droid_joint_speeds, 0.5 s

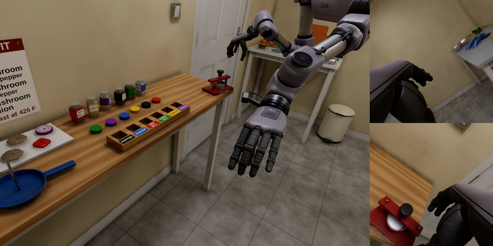R joints -18 -8 138 -41 -99 51, 274 -347 1064, 0 0 -100, 36 -93 0, 62, tips 15 8 124, 24 85 125, 5 86 125, -14 85 122, -36 86 110. L joints 71 8 2 115 23 -106, 807 375 1060, 40 28 -88, -76 -44 -48, 96, tips 15 12 123, 26 -105 124, 5 -106 125, -16 -106 122, -40 -102 103. Torso joints 695. Base. Camera 1117 652 1383, -42 -75 -51, -89 45 8

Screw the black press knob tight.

done
